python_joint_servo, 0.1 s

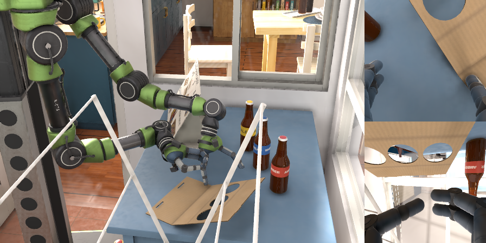R joints -26 -4 94 -84 -101 -8, 542 -247 935, 81 -56 -17, 56 83 -5, 9, tips 0 -10 129, 12 16 131, -12 17 132. L joints -25 32 56 38 -91 25, 619 -146 838, 37 -47 -80, -92 -28 -27, 126, tips 0 72 145, 12 -71 146, -12 -71 146. Torso joints 638. Camera 459 -1431 1730, 1 89 -46, 100 -3 -3
right.servo_j([-0.455, -0.066, 1.649, -1.474, -1.758, -0.141])
right.gripper.move(0.009)
right.move_thumb(0.000, -0.010, 0.129)
right.move_index(0.012, 0.016, 0.131)
right.move_middle(-0.012, 0.017, 0.132)
left.servo_j([-0.435, 0.567, 0.970, 0.668, -1.594, 0.430])
left.gripper.move(0.126)
left.move_thumb(0.000, 0.072, 0.145)
left.move_index(0.012, -0.071, 0.146)
left.move_middle(-0.012, -0.071, 0.146)
torso.move(0.638)

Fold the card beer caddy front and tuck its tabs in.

right.servo_j([-0.362, -0.008, 1.819, -1.380, -1.664, -0.678])
right.gripper.move(0.041)
right.move_thumb(0.000, -0.030, 0.130)
right.move_index(0.012, 0.033, 0.134)
right.move_middle(-0.012, 0.033, 0.134)
left.servo_j([-0.447, 0.552, 0.970, 0.631, -1.552, 0.418])
left.gripper.move(0.111)
left.move_thumb(0.000, 0.067, 0.147)
torso.move(0.637)
